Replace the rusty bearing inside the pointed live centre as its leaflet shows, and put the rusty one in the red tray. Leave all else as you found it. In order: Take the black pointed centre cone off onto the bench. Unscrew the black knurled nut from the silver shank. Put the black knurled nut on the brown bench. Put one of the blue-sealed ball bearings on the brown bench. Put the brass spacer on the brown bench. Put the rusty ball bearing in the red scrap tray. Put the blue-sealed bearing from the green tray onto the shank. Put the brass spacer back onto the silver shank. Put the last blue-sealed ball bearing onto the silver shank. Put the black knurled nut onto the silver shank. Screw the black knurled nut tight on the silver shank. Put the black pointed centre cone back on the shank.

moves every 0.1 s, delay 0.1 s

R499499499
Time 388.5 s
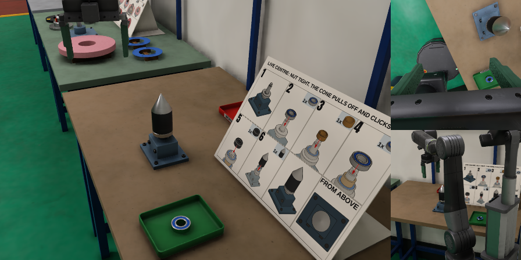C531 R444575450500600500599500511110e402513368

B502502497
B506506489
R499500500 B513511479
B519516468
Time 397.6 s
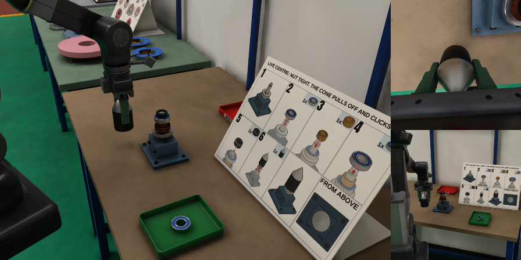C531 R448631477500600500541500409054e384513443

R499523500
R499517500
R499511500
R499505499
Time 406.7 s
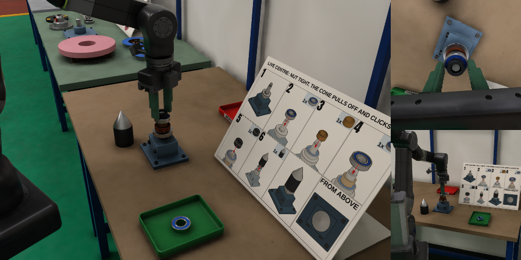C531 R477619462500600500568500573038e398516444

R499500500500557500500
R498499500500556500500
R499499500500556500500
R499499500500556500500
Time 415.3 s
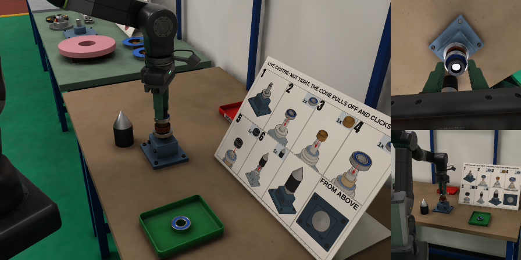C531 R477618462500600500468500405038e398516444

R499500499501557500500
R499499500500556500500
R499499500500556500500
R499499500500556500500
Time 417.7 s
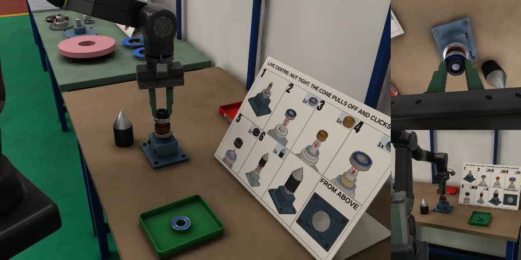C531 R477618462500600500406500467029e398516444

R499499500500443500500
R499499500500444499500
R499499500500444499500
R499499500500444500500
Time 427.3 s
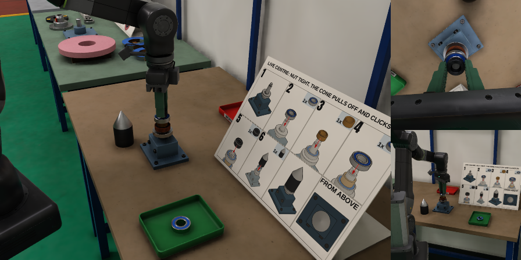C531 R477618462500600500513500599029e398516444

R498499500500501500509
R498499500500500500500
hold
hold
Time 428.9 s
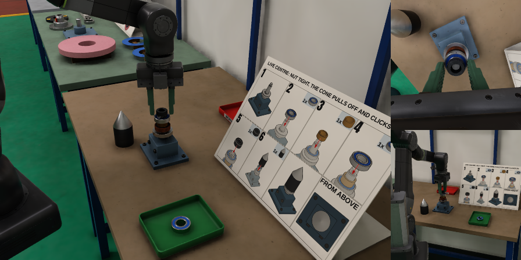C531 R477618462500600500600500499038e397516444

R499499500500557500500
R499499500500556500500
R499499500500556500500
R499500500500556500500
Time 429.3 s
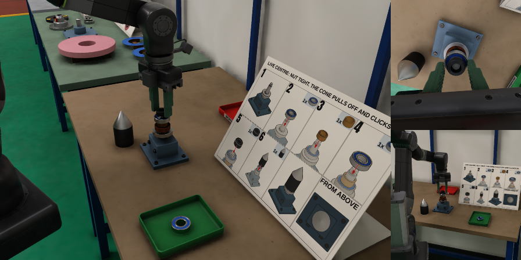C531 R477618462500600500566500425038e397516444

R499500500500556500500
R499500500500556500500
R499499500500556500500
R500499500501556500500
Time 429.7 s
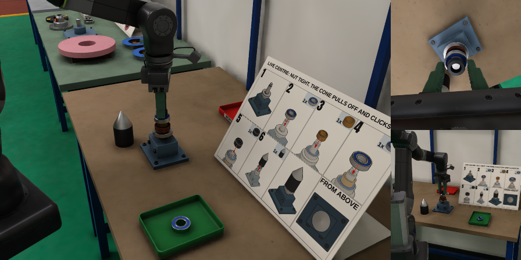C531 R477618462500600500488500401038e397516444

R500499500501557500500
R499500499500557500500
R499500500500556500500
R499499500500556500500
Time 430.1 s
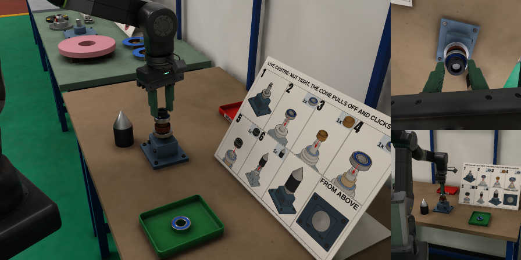C531 R477618462500600500418500443038e397516444

R499499500500556500500
R499499500500555500500
R499500500500549500500
R499500500500539500500
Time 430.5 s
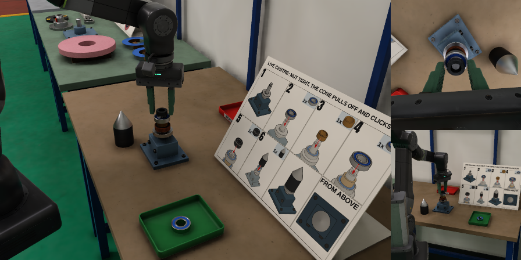C531 R477618462500600500402500521038e397516444

R499500500500522500500
R499499500500508500500
hold
R499499500500500500462
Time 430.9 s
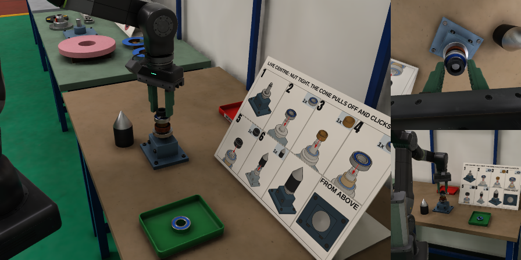C531 R477618462500600500417500556038e398516444

hold
hold
hold
hold
hold
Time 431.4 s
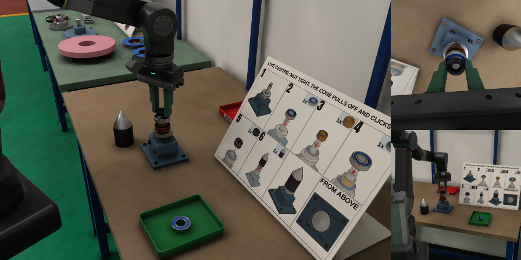C531 R477618462500600500417500556029e398516444

R499500500500497499500
R499500500500484499500
R499499500500469500500
R499499500500456500500
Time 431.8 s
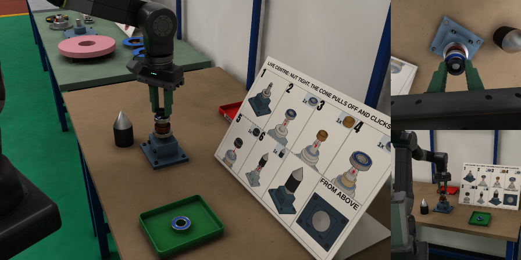C531 R477618462500600500412500547029e397516444

R499499500500448500500
R499499500500445500500
R499499500500444499500
R499499500500444499500
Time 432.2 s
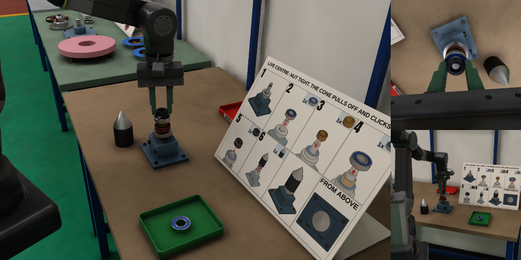C531 R477618462500600500403500477029e397516444

R499499500500444500500
R499499500500443500500
R499499500500443499500
R499498500500444499500
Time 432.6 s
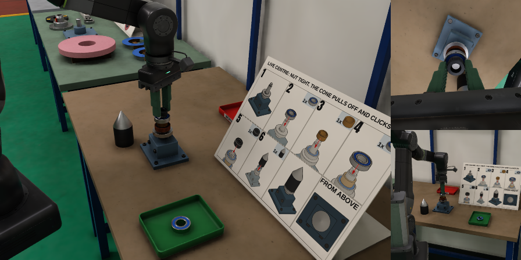C531 R477618462500600500452500412029e397516444

R499498500500444500500
R499498500500444500500
R499498500500443500500
R499498500500443500500
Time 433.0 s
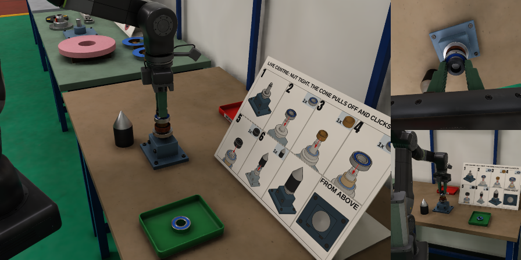C531 R477617462500600500533500405029e397516444

R499498500500444500500
R499498500500444500500
R499498500500444500500
R499498500500444500500
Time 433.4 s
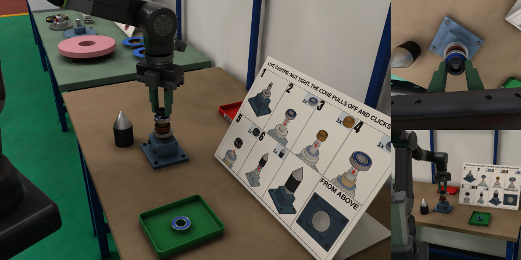C531 R477617462500600500592500461029e397516444

R499498500500443500500
R499497500500443500500
R499497500500444500500
R499497500500444500500
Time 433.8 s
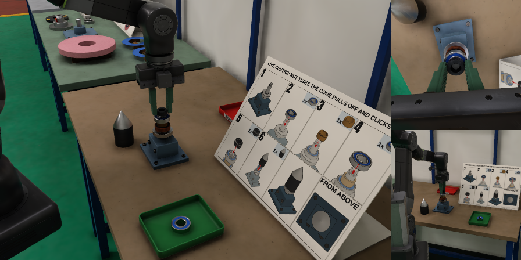C531 R477617462500600500591500543029e397516444

R499497500500445500500
R499498500500451500500
R499500500500461500500
R499500500500477500500
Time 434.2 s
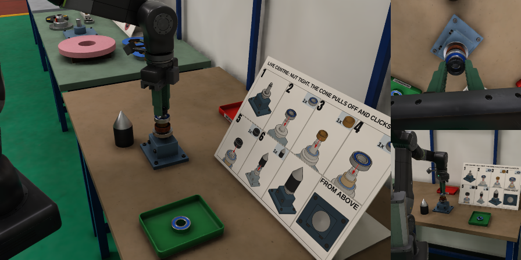C531 R477617462500600500534500594029e397515444

hold
hold
hold
R498490500500502500500
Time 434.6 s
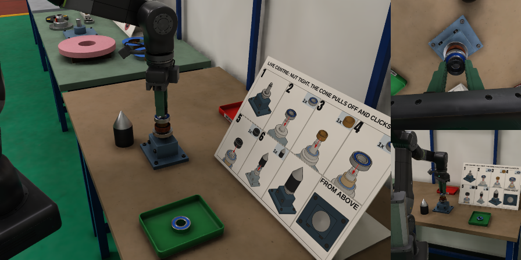C531 R477617462500600500514500599029e397516444

R496482499500506500500
R490482495500523500500
R484487491500542500500
R481494489500552500500
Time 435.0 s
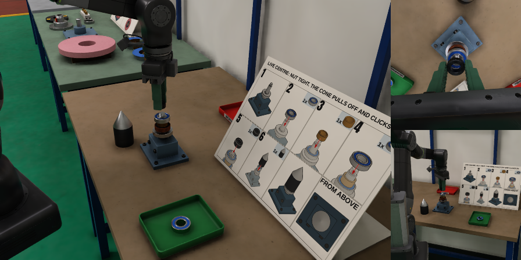C531 R475612461500600500529500596029e393514442

R480500488500554500500
R480506488500555500500
R480509489500556500500
R480512489500556500500
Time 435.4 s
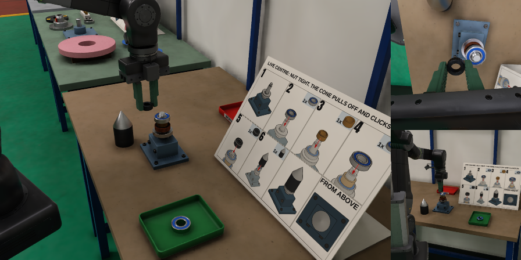C531 R467611456500600500588500547029e386513438

R480515489500555500500
R480520489500555500500
R480525489500555501500
R481533489500553501500
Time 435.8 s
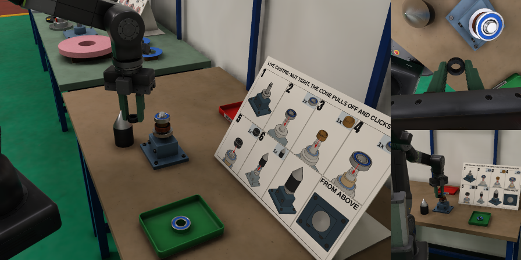C531 R459618452501600500594499467029e381512436

R482539490500550500500
R486542493500538500500
R491540496500524500500
R496535498500512500500
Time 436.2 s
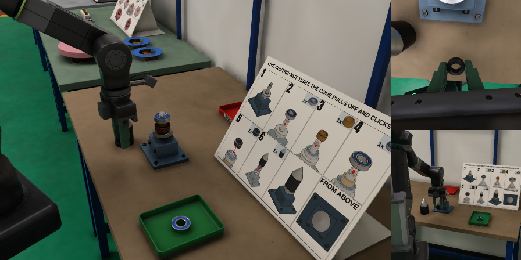C531 R452634447500600500551500414029e385513438

R498529499
R499521500
R499514500
R500508500
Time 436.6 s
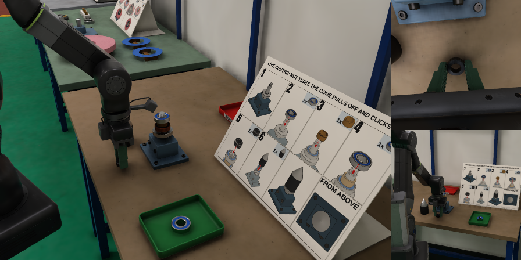C531 R451647447500600500541500409029e396515442

R500503500500500499516
hold
R500501500500500500500
hold
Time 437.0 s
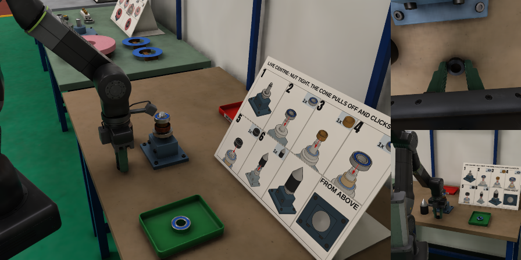C531 R451649447500600500541500409029e397515443

hold
R499500500
hold
hold
R499491500
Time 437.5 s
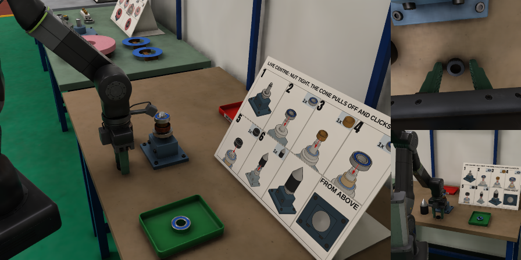C531 R451650447500600500541500409045e398516443

R500481500500500500511
R500471501
R502464502
R507456504
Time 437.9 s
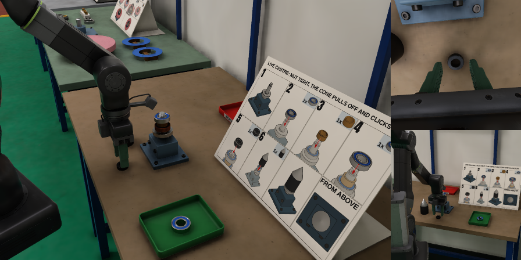C531 R451643447500600500541500409045e391514440

R513451508
R521452513
R528457517
R535466520
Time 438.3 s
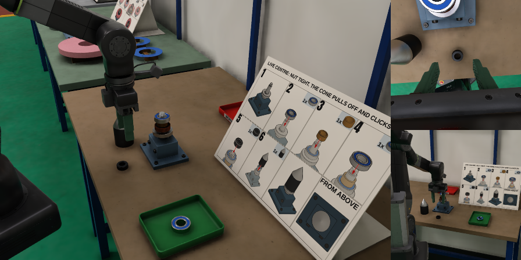C531 R457623450500600500541500409056e381512436

R539475523
R537490522
R531505519
R519517511
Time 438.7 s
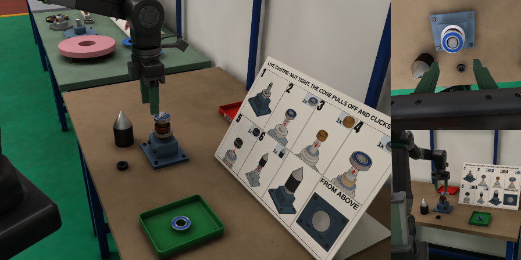C531 R472612459500600500541500409056e391514441

R507523504
R500520500
R499514500
R498507500
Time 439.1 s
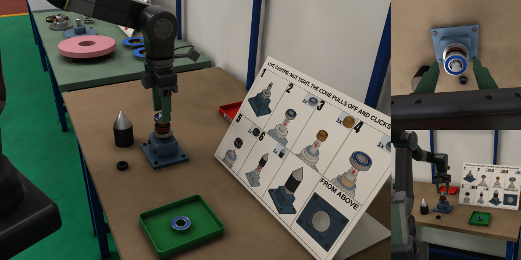C531 R477620462500600500541500409056e399516444

hold
R499500500
R500500500500500500460
R499499500500500500460
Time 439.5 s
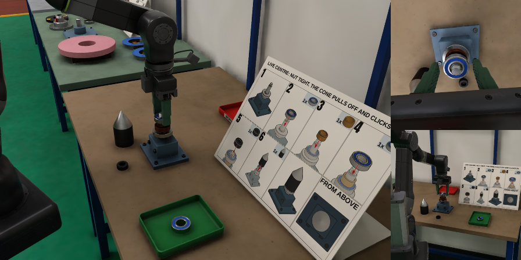C531 R477622462500600500541500409056e399516445

R499499500500500500460
hold
R499500500500500500460
R499499500500500500490
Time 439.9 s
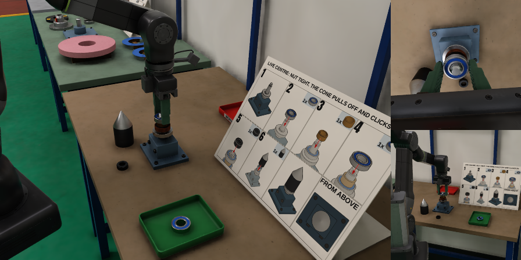C531 R477622462500600500541500409041e400516445

R499499500500500500490
R499500500500500500490
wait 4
R499492500
R499484500
R499476499
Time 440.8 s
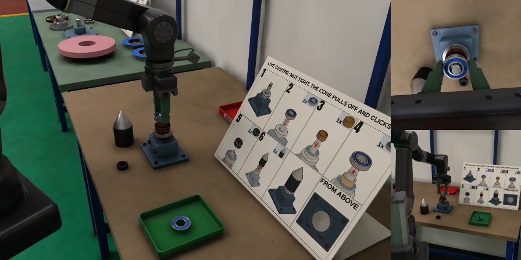C531 R477620462500600500541500409041e399516445

R497474495
R491480483
R484491470
R480506463
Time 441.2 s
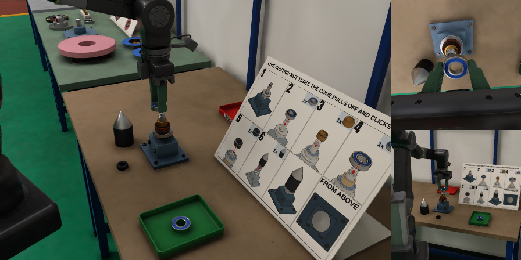C531 R475612458500600500541500409041e394514442

R480519462
R482529465
R484535470
R487540477
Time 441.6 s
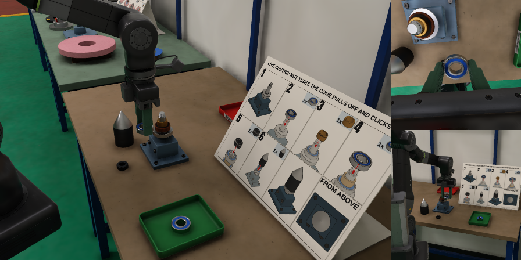C531 R467621442500600501541501409041e389513437

R491542483
R494540489
R496536494
R498529498
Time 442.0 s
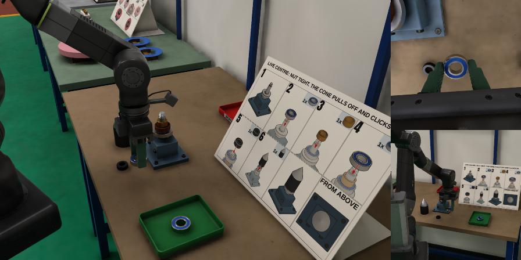C531 R464639435499600500541500409041e397515437

R499524500
R499517500
R499512500
R499506500
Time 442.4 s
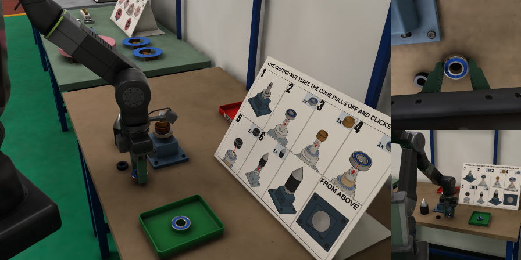C531 R464648435500600500541500409041e405517439

R500503501500500499516
hold
hold
R499500500
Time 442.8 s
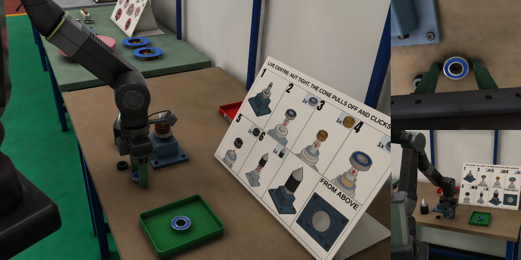C531 R464650435500600500541500409057e407518439

hold
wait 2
R499491500
R499482500500500500485
R499473501
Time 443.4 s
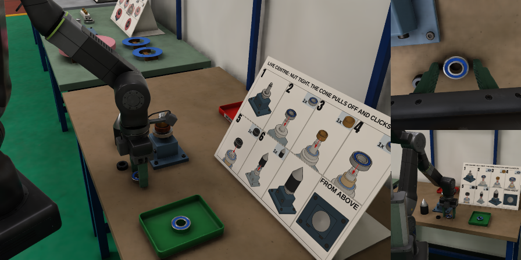C531 R464648435500600500541500409057e406518439

R500467503
R503459507
R506454512
R509454519
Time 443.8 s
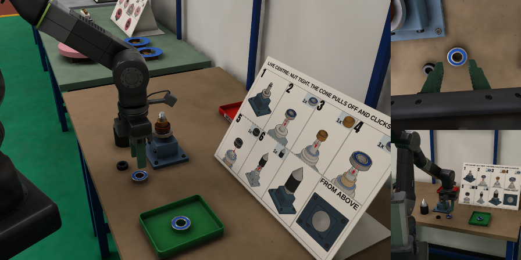C531 R464634436501600500541500409042e395514437

R512457526
R516463533
R518471537
R519484539
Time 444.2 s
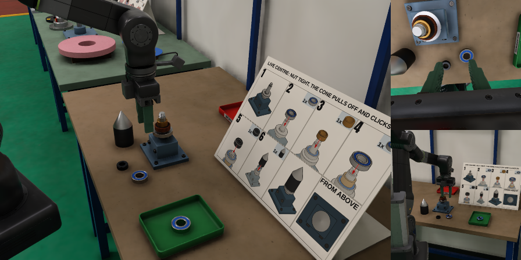C531 R469616447501600500541500409042e388513438

R517496536
R512510525
R506520513
R501525504
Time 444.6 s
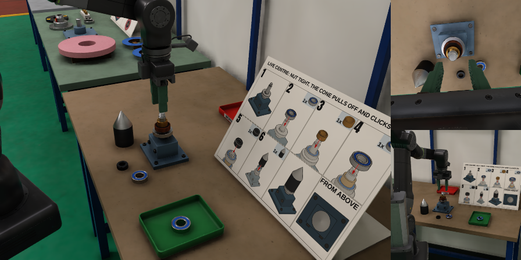C531 R476613461500600500541499409042e395515443

R500524501
R499519500
R499513500
R499506500
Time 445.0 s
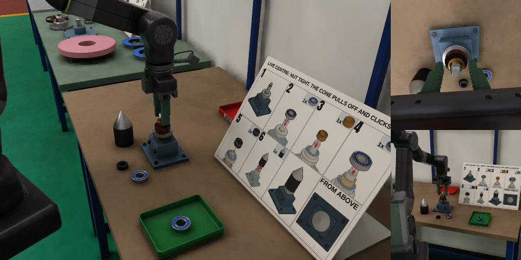C531 R477624462500600500541500409042e400516445

R499502500
hold
R499499499500500500460
hold
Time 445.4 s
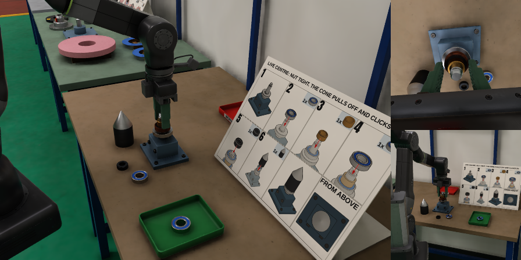C531 R477625462500600500541500409042e401517446

hold
hold
R499500500
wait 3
R499491500
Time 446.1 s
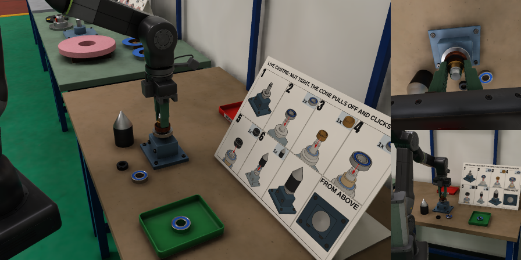C531 R477625462500600500541500409026e401517445

R499482500
R499475500
R499473498
R500473490
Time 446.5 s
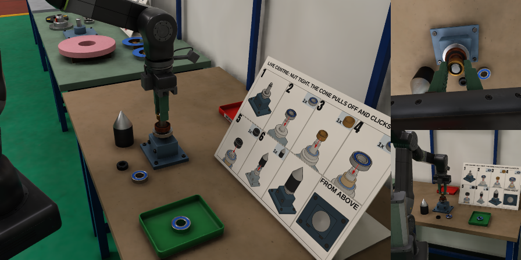C531 R477619462500600500541500409026e398516444

R502478479
R504494465
R505510455
R505525454
